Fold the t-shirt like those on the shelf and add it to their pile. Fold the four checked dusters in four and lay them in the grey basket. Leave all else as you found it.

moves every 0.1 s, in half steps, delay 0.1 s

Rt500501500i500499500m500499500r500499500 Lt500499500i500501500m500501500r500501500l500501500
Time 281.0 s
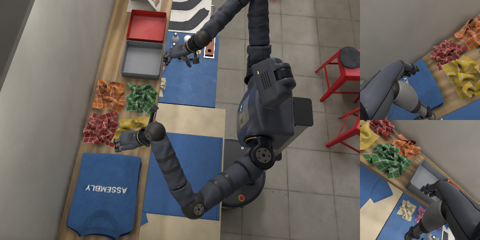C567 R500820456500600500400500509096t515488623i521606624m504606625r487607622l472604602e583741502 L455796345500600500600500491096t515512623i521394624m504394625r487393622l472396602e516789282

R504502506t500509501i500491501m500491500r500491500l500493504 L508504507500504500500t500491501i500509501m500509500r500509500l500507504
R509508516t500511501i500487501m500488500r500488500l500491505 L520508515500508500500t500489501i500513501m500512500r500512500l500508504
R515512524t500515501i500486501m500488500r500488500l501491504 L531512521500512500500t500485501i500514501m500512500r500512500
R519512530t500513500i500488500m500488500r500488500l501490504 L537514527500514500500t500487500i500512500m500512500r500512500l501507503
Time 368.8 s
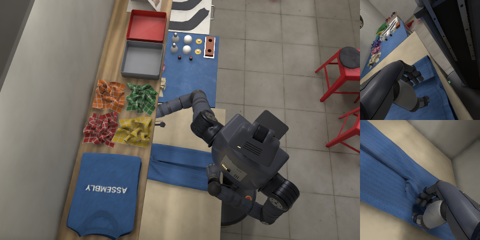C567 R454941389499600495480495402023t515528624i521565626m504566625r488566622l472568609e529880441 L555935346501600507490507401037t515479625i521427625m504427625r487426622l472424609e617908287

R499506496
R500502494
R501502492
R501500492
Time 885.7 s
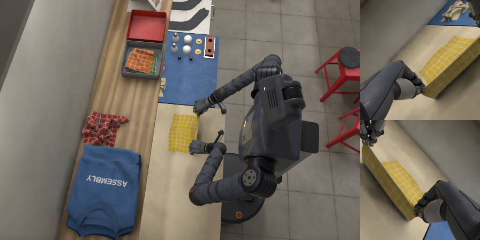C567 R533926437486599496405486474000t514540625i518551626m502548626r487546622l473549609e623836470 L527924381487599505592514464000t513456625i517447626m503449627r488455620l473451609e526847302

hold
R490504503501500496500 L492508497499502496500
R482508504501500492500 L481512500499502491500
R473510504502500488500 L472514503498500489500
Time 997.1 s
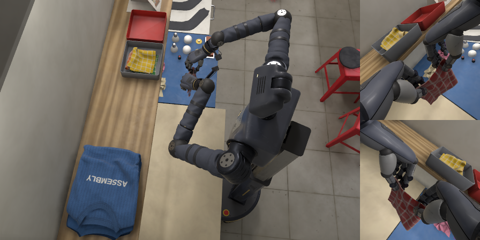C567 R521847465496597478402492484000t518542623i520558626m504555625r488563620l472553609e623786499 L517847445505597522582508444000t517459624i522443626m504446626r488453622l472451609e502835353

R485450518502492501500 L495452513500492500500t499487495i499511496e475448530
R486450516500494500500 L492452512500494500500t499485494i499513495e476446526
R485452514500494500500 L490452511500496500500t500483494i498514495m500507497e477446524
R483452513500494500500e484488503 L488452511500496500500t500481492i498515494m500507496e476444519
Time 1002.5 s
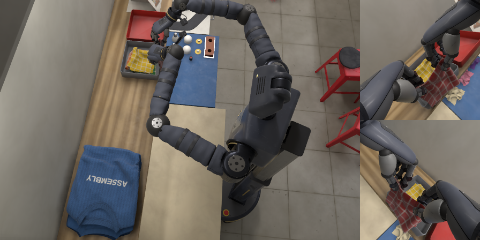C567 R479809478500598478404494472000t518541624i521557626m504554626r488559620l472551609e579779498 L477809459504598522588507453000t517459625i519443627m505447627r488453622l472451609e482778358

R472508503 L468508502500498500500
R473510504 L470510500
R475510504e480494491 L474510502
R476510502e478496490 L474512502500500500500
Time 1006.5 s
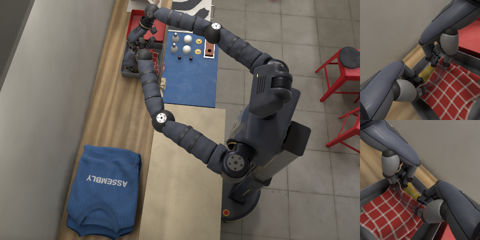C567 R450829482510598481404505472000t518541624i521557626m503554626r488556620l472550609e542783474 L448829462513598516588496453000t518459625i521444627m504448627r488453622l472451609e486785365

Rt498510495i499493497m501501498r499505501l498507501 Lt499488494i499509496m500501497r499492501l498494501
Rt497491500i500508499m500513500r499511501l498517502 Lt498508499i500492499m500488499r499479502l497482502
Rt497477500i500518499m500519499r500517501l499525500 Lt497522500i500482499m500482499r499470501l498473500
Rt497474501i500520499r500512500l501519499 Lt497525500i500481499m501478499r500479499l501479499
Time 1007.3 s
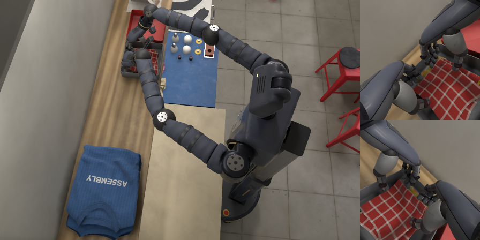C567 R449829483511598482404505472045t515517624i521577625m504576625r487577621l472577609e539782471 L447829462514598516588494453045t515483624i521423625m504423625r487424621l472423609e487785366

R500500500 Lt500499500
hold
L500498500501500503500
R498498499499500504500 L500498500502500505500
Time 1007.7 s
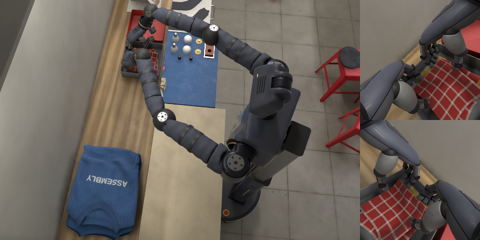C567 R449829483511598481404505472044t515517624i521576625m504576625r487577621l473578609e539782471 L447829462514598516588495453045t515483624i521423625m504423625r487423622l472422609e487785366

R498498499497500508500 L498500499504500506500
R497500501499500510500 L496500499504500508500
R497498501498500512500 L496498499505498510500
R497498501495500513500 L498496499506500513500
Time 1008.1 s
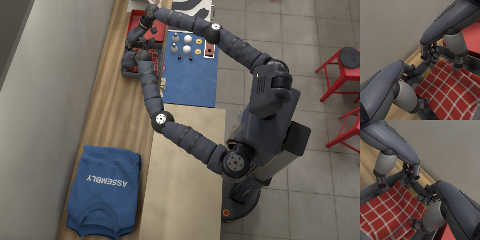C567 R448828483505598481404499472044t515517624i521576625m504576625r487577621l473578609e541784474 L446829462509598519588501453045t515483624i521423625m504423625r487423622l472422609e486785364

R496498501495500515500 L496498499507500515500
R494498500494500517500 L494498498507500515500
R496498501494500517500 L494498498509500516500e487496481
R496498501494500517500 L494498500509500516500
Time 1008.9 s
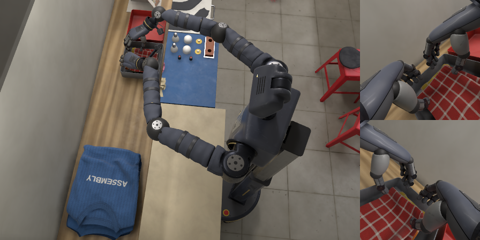C567 R445827483481594473407473473044t515517624i521576625m504576625r487577621l473578609e550791482 L443827463487594531585527455045t515483624i521423625m504423625r487423622l472422609e481786356

R495500502495500520500 L496500499509500516500
R496500501494500519500 L496500501511500518500
R495500502494500519500 L494498500510500520500
R493498502493500521500 L492500499509500518500
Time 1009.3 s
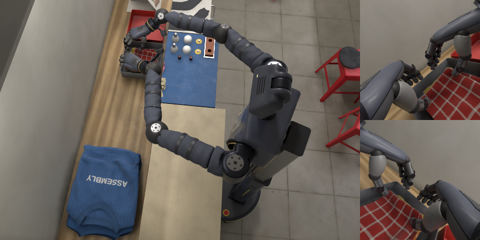C567 R444827483468590469412460474044t515517624i521576625m504576625r487577621l473578609e554795484 L441827463474589537581541458045t515483624i521423625m504423625r487423622l472422609e480789354

R494500500494500519500 L494500500507500515500
R494500500495500515500 L494498498508500513500
R496498501496500511500 L496498499507500511500
R496496501 L496498499504500508500
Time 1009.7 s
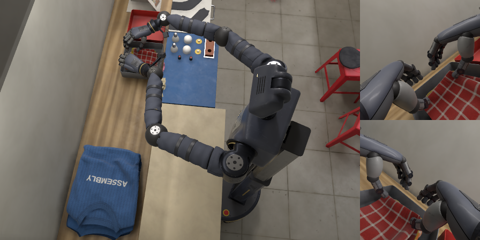C567 R442827484457583466418448476044t515517624i521576625m504576625r487577621l473578609e556801484 L440827463464583542575552461045t515483624i521423625m504423625r487423622l472422609e479792352

R496494499499500502500 L496494501
R496490499 L496490501
R498486499 L498486499
R500484500 L500484500
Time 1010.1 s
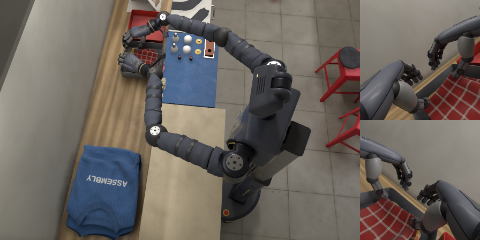C567 R441825484455582465419446476044t515517624i521576625m504576625r487577621l473578609e555801483 L439825463462582543574555461045t515483624i521423625m504423625r487423622l472422609e479792352

R503482499501500498500 L503482499499500497500
R507478498502500494500 L506478500498500495500e498478499
R509474499503500491500 L509474499495500490500e498472499
R513472498505500487500 L513470498494500487500e499470504
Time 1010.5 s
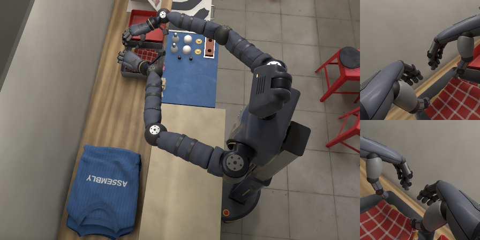C567 R442821484458584466418449476044t515517624i521576625m504576625r487577621l473578609e556799484 L439821463465584542576552460045t515483624i521423625m504423625r487423622l472422609e479789352

R516468497505500485500 L515468499493500485500
R516468497506500483500 L517468499491500484500
R516470495506500483500 L517470499491500484500
R516474497506500483500e501462504 L515474499493500485500
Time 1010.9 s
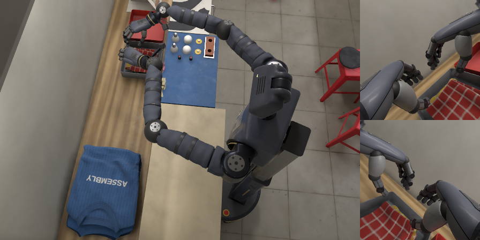C567 R445814483468590469412460474044t515517624i521576625m504576625r487577621l473578609e556791486 L443814463475589537581540457045t515483624i521423625m504423625r487423622l472422609e479783353

R511478498505500485500e496464501 L511478498494500487500
R509482499503500491500 L509484499495500490500
R504490499500500494500
R502498501 L500496500
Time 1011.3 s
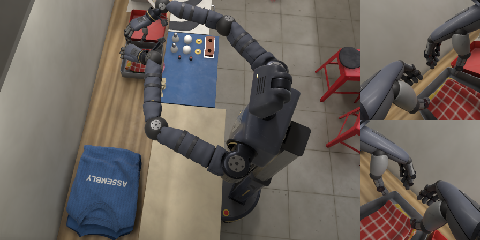C567 R448810483476593472409469473044t515517624i521576625m504576625r487577621l473578609e556785487 L446810462483593533584531456045t515483624i521423625m504423625r487423622l472422609e480779354

R500500500500500500500
hold
R501500498 L501500496t500505500i500496500m500496500r500496500l500495500
L506498487496502499500t500513500i500487500m500487500r500487500l501489500
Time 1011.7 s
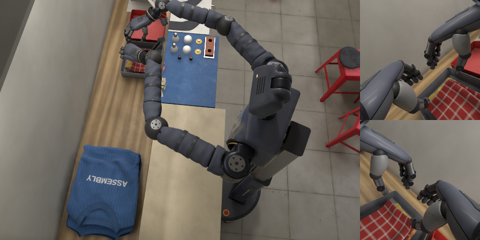C567 R448810483477593472409469473044t515517624i521576625m504576625r487577621l473578609e556784487 L446810463483593533584531456045t515483624i521423625m504423625r487423622l472422609e480778355

L513494475494506498500t500521500i500480500m500480500r500482500l501484497
L516492465494508498500t500525499i500478500m500475500r500478500l500482494
L518490460492508497500l500488495
L519490456492508497500i500493499r500491500e486482461
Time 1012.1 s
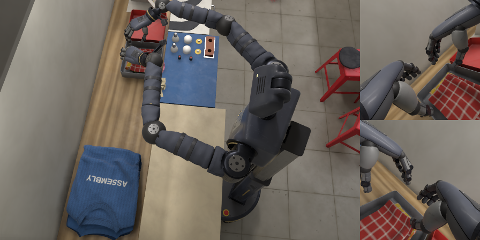C567 R448810483477593472409469473044t515517624i521576625m504576625r487577621l473578609e556784487 L449809457485594530583528451092t515507624i521400626m504400626r487401622l473404607e478778350

L520488454492508497500i500497499r500494500l499494497
L522490453490508499500
R500500500 L525490451488510498500
L525490451489510496500
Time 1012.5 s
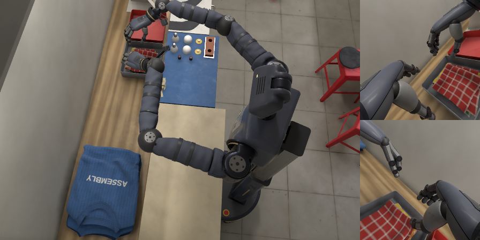C567 R448810483477593472409469473044t515517624i521576625m504576625r487577621l473578609e556784487 L453807446488596524580524444096t515512623i521397625m504394625r487393622l472396603e475774341

L525492451491510497500
L527494452492510499500
L528496455492510499500
L529498457490508499500e497484465
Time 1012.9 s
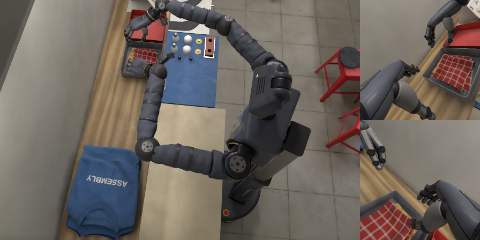C567 R448810483477593472409469473044t515517624i521576625m504576625r487577621l473578609e556784487 L459805435491598518575519437096t515512623i521397625m504394625r487393622l472396602e473772331

L531498458490508499500
L535498459492510499500
L538500456492510499500
L541500455492508499500
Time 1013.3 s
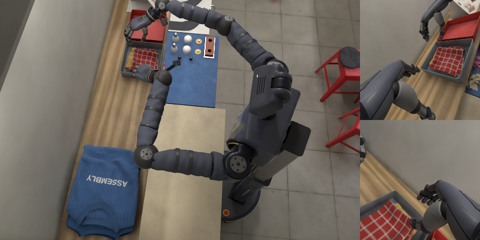C567 R448810483477593472409469473044t515517624i521576625m504576625r487577621l473578609e556784487 L467805426492599512571515431096t515512623i521397625m504394625r487393622l472396602e472770324

L541500455492508499500
L540500459492510499500
L539500460492510499500e501490471
L536500464494508500500e504484476
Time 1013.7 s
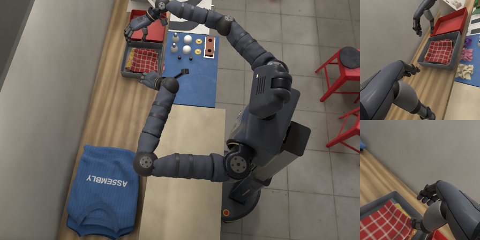C567 R448810483477593472409469473044t515517624i521576625m504576625r487577621l473578609e556784487 L475805416492599507566510425096t515512623i521397625m504394625r487393622l472396602e472769317

L532500469494506500500e503488480
L525500475496506499500
L519500481496504499500
L510500489
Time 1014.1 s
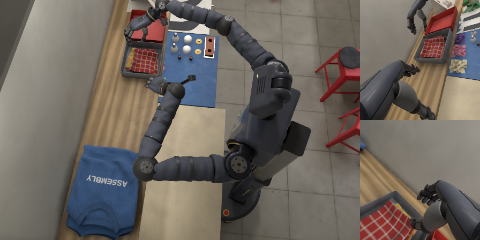C567 R448810483477593472409469473044t515517624i521576625m504576625r487577621l473578609e556784487 L482805409493600504562508422096t515512623i521397625m504394625r487393622l472396602e473767312

hold
hold
hold
hold
R508494501t500496500i500504500m500504500r500504500l500505500
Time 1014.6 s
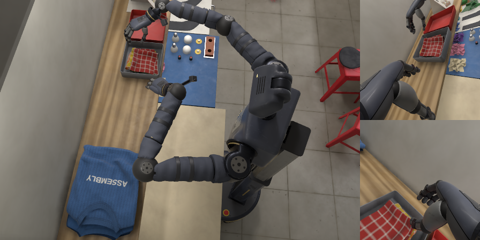C567 R448810483477593472409469473044t515517624i521576625m504576625r487577621l473578609e556784487 L482805408493600503562507422096t515512623i521397625m504394625r487393622l472396602e473767311

R517490499503502499500t500487500i500513500m500513500r500513500l500510500
R523486501505502498500t500479500i500521500m500521500r500520500l500516498
R525484502506502496500t500475499i500522500m500525500r500523500l500518495
R527484503504504495500i500515500m500518500l500513495
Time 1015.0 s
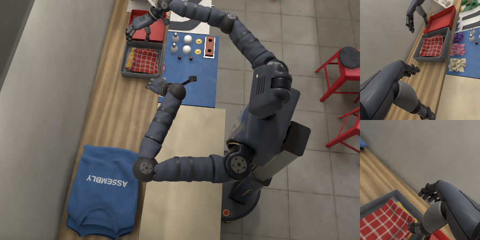C567 R452808483478594475408471474076t515502625i521593626m504592626r487592622l472592608e560783489 L482805408493600503562507422096t515512623i521397625m504394625r487393622l472396602e473767311

R529486501503504497500i500508499l500509495
R531490502506504496500t500497499i500504499r500505500
R535492503506504496500
R539494505504504495500l499503498
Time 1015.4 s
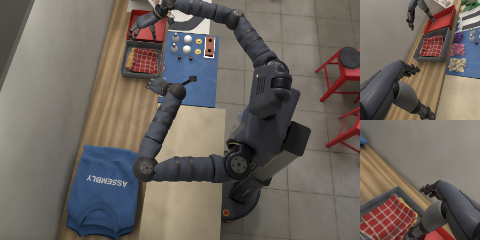C567 R458806484480596479406475476096t515488623i521604625m504606625r487606622l473601604e566781493 L482805408493600503562507422096t515512623i521397625m504394625r487393622l472396602e473767311

R542498506504504495500
R549500504506504494500l499504498e545488517
R555500506506506494500e553484518
R559498507506506494500
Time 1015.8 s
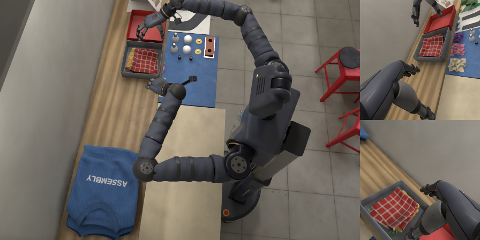C567 R468805485483597484404480478096t515488623i521604625m504606625r487607622l472602603e575779496 L482806408493600503562507422096t515512623i521397625m504394625r487393622l472396602e473767311

R561498506506506494500
R563500507507506492500
R563498509507506492500
R561498508506506494500
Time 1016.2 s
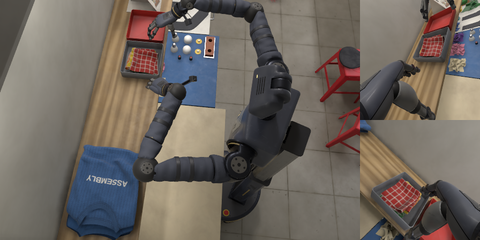C567 R482805487487599489403486482096t515488623i521604625m504606625r487607622l472605602e588777500 L483805408493600503562507422096t515512623i521397625m504394625r487393622l472396602e473767311

R557500507506506494500
R551500507504504493500
R544500507504504493500
R537498504504504495500 L500500500
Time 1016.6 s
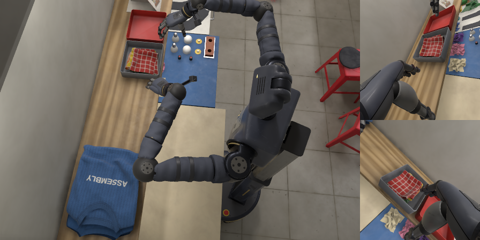C567 R494805489492599494401491486096t515488623i521604625m504606625r487607622l472605602e598776501 L483805408493600503562507422096t515512623i521397625m504394625r487393622l472396602e473767311

R527500503503502497500
R515500501
hold
R500500500
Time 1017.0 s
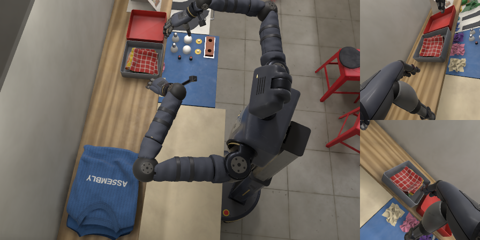C567 R500805489493600496401493487096t515488623i521604625m504606625r487607622l472605602e603777501 L483805408493600503562507422096t515512623i521397625m504394625r487393622l472396602e473767311

hold
hold
hold
hold
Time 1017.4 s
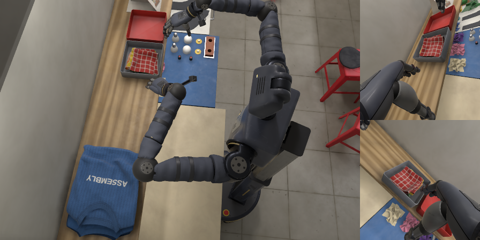C567 R499805489493600496401493487096t515488623i521604625m504606625r487607622l472605602e603777501 L482805408493600503562507422096t515512623i521397625m504394625r487393622l472396602e473767311

hold
hold
hold
hold
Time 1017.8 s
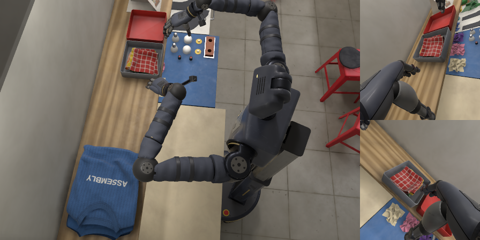C567 R499805489493600496401493487096t515488623i521604625m504606625r487607622l472605602e603777501 L483805408493600503562507422096t515512623i521397625m504394625r487393622l472396602e473767311

hold
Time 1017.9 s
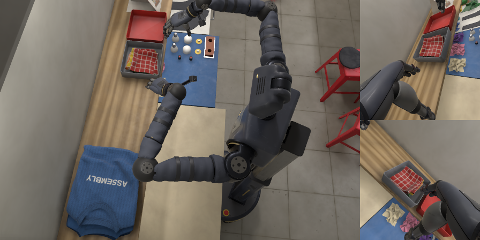C567 R499805489493600496401493487096t515488623i521604625m504606625r487607622l472605602e603777501 L483805408493600503562507422096t515512623i521397625m504394625r487393622l472396602e473767311

hold
hold
hold
hold
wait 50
done
